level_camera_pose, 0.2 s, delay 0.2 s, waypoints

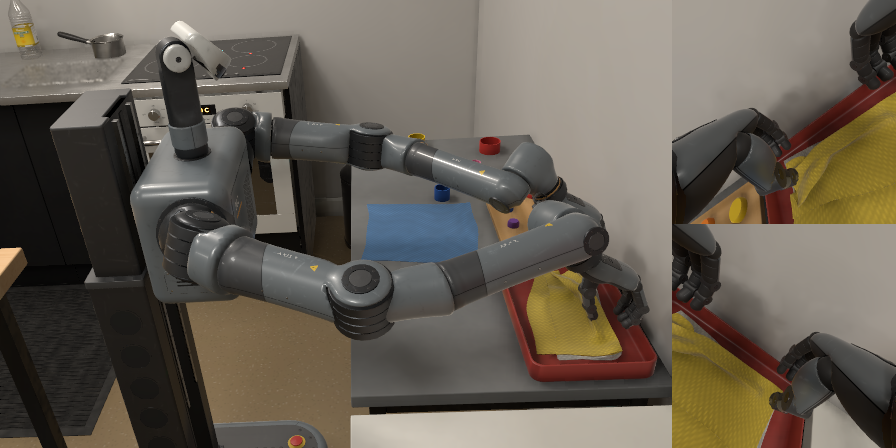R 422 745 903, 3 100 0, 100 -3 -3, 29, tips 17 24 124, 26 69 125, 6 69 124, -15 69 121. L 427 743 1079, 3 100 0, -100 3 2, 28, tips 17 -24 123, 26 -69 124, 6 -69 124, -15 -69 121. Base. Camera 829, -3 51 86, 100 7 0
R605686476503600500600497497029t500500500i500500500m500500500r500500500 L607686520503600500400503502028t500500500i500500500m500500500r500500500 B500500500

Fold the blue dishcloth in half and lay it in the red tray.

R596679476504600500600496497029r500499500 L598679520504600500400504502029
